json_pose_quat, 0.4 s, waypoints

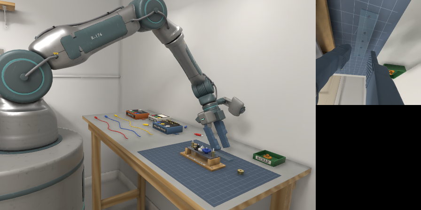R 707 -85 45, 14 -45 -88, 99 3 15, 37. Base. Camera 35 -644 344, 52 84 -17, 85 -52 4
{"arm": {"position": [0.707, -0.085, 0.045], "rotation": [0.217, 0.689, 0.682, -0.110], "gripper": 0.037}, "base": [0.000, 0.000, 0.000]}

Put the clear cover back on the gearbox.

{"arm": {"position": [0.705, -0.085, 0.016], "rotation": [0.217, 0.686, 0.685, -0.110]}}
